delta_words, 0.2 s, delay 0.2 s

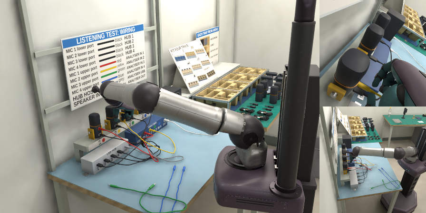R -208 593 1385, -14 98 10, 54 0 84, 6, tips 18 32 106, 18 62 108, 7 44 74, -10 41 66, -22 39 59. Base. Camera 729, -2 35 94, 100 4 0

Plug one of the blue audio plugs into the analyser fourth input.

R right 51 up 42 near 48 cw 9 open 3t500498500i500502500m500500500r500499500l501500501 B500500500
